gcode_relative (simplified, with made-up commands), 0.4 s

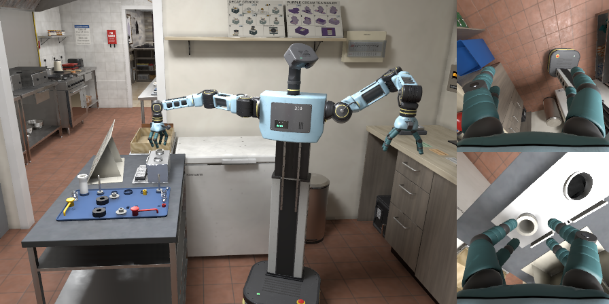R 23 -762 179, 0 -1 -100, 96 -27 0, 45, tips 18 -31 131, 19 30 131, -19 31 131, -19 -31 131. L 344 478 368, 0 0 -100, 0 -100 0, 112, tips 19 66 131, 19 -66 131, -19 -66 131, -19 66 131. Base. Camera 1926 202 820, -91 -26 -31, -28 96 1

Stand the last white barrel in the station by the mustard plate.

T1 G91 G1 X75.6 Y12.7 Z54.1 A0.3 B0.0 C-0.5 S45.9
T2 G91 G1 X0.3 Y0.3 Z-0.2
